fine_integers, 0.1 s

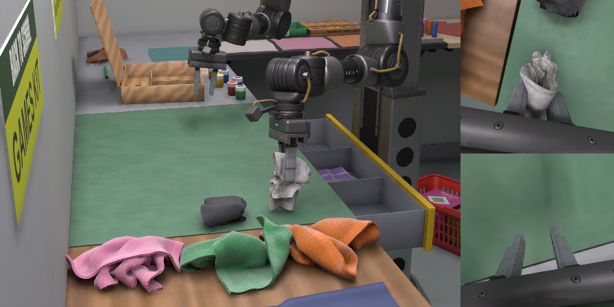R 377 -241 881, 14 -3 -99, 97 -21 14, 36. L 457 475 881, 9 17 -98, -11 -98 -18, 23. Base. Camera 1090 1719 1437, -35 -87 -34, -92 38 -1
37724,-24137,88134,23597,19029,1357,3603,45652,47484,88060,-29594,1713,-1163,2280,0,0,0

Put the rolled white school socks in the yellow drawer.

37691,-24150,88149,23596,19027,1366,3603,42571,46877,88038,-29594,1856,-1043,2226,-1,1,-1
